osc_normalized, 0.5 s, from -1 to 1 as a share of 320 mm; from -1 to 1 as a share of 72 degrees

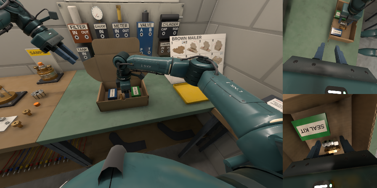R 511 -25 22, 0 -1 -100, -100 4 0, 62. L 600 195 221, 2 -53 -85, -100 1 -3, 34. Base. Head -13 42. Camera 111 -18 395, 72 -16 -67, -22 -98 0

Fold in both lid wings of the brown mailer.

[0.008, -0.075, 0.320, 0.043, -0.004, 0.000, -0.13, 0.000, 0.000, 0.000, 0.000, 0.000, 0.000, 0.39, 0.000, 0.000, 0.000, 0.000, 0.000]
